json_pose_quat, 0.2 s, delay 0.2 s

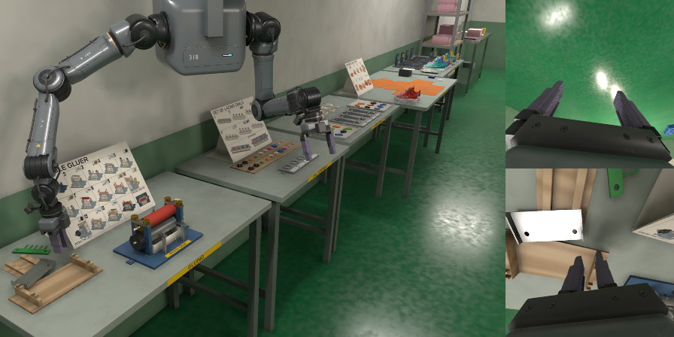R 219 -611 82, 2 8 -100, -82 57 3, 24. L 417 279 331, 34 8 -94, 2 100 9, 94. Base. Camera 1647 -692 908, -81 45 -38, 48 88 2
{"right": {"position": [0.219, -0.611, 0.082], "rotation": [0.025, -0.463, 0.886, 0.030], "gripper": 0.024}, "left": {"position": [0.417, 0.279, 0.331], "rotation": [0.174, 0.017, 0.984, 0.045], "gripper": 0.094}, "base": [0.000, 0.000, 0.000]}

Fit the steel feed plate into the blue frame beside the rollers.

{"right": {"position": [0.212, -0.635, 0.076], "rotation": [-0.001, -0.395, 0.918, 0.000]}}
